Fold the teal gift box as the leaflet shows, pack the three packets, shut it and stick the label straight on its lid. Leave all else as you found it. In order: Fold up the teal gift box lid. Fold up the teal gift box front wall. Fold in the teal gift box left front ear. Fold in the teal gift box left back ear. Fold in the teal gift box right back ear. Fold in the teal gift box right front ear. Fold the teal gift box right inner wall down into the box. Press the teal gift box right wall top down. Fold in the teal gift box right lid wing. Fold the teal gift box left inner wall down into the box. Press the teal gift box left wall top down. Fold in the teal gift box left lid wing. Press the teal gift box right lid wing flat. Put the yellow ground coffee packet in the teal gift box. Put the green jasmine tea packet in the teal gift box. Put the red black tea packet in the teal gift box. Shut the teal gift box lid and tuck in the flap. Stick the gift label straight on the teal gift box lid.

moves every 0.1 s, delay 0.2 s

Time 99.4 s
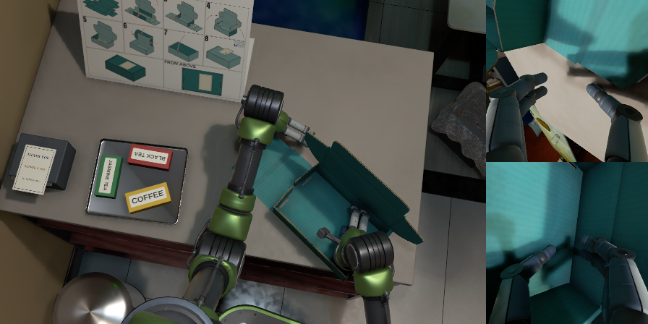C573 R567834315514574566538434565034t500474645i512526647m488526647e581813212 L536833370561578489434558547060t500539646i512462647m488462647e490802288

L492503492
R501505498499498501500 L492503492499499500500t500504500
R504506499499495501500 L493502491499497500500
R509506501499492501500 L493502490499495500500t500506501
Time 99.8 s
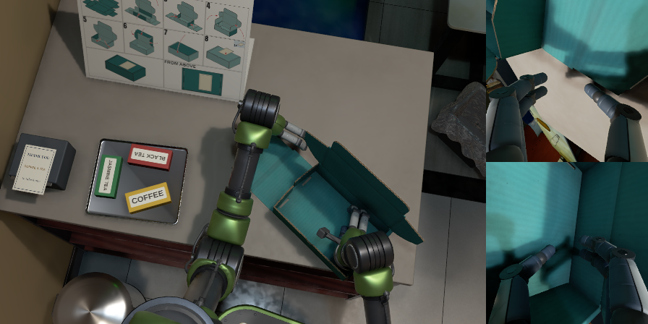C573 R567834315514574566538434565036t500473645i512526647m488526647e581813212 L534833368561578489434558548056t500536645i512462647m488462647e489803286

R513507502499489500500 L493502488499494500500t500507501
R518508503500488499500 L493502486499493500500t500507501
R520509504501488499500t500488501i500499499m500499499 L493502485499493500500t500508501
R520509505501488499500t500504499i500494498m500495498 L494502484499492500500
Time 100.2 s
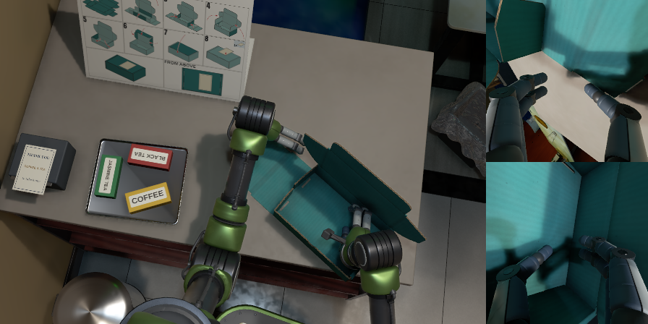C573 R568833316506574567532435569040t500469645i512526647m488526647e581813212 L531833365562578493432558544057t500536645i512462647m488462647e488805283

R520509506502488499500t500513497i500489497m500490497 L495503483499492500500t500508500
R519507506503487498500t500516496i500488497m500488497 L495503482499492500500t500509500
R516503506503487498500t500497502i500505501m500505501 L496503481499493500500
R512499503503490499500 L496503483499495500500
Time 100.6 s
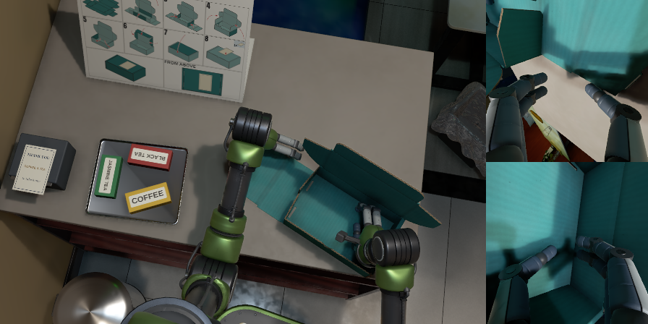C573 R574835318497574568522434572024t500478643i512519645m488520645e581813213 L529833361562578498428558538058t500537645i512462647m488462647e486807277

R508499502502493499500m500510503 L498503487498496500500t500509501
R505501501500496500500t500492502i500504501m500507502 L500499494
R503504501t500491503m500506502 L500494499t500512500i500496500m500496500
R501505500498499500500t500490502 L493489498498499496500t500513500i500495500m500495500
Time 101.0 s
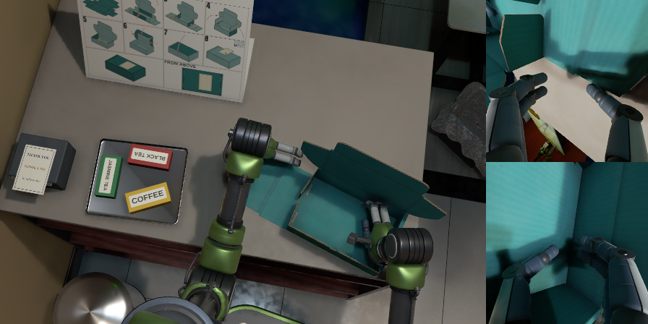C573 R578835319490571569513432572028t500479644i512525646m488523646e582813213 L528833356562578502426558534060t500539645i512462647m488462647e485809272

R501506500t500489503m500505501 L483485494498499492500t500512499i500495500
Rt500487503m500505500 L470486486495499485500
Rt500485503 L460490479492498479500t500502500
Rt500484503 L454495474492497477500t500494500
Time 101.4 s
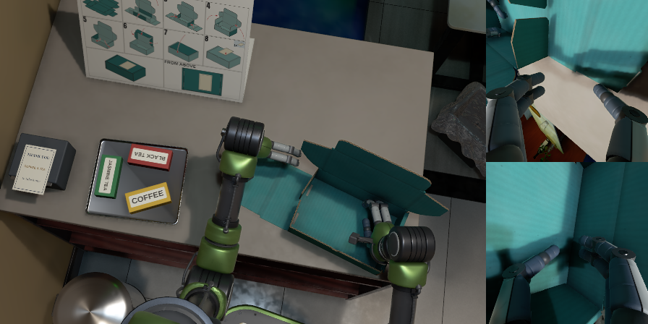C573 R578835320489572568512433573029t500480644i512526646m488526647e582813214 L525829355566575501429563531076t500552645i512458647m488458647e484809272

Rt500482503 L456498473494496478500t500492500
Rt500481504 L466500478497496484500t500492500
Rt500480504 L477503484498497490500
Rt500479504 L489502491499498495500
